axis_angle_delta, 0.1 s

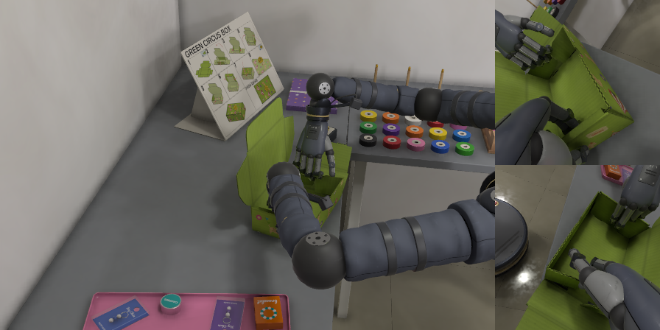R 558 -145 64, -11 -32 -94, -6 95 -31, 0, tips 64 96 79, 23 80 105, 5 84 111, -13 79 105, -32 68 91. L 557 111 36, 21 12 -97, -16 98 9, 6, tips 17 -39 121, 23 -60 125, 6 -61 122, -10 -43 58, -21 -40 53. Base. Camera 41 1174 962, 42 -73 -54, -87 -50 1

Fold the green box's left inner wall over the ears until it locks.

right position: 0.0 0.0 -0.1; rotation: -0.60 0.25 0.76 0.1; index: 0.0 0.0 0.0; middle: 0.0 0.0 0.0; ring: 0.0 0.0 0.0; little: 0.0 0.1 0.0
left position: -0.1 0.2 -0.1; rotation: -0.99 0.00 -0.12 4.2; gripper: 0.0; thumb: 0.5 -3.6 -2.2; index: -0.2 1.7 -0.7; middle: -0.1 1.1 -0.5; ring: -0.1 0.0 -0.1; little: 0.0 -0.1 -0.1
base: 0.0 0.0 0.0
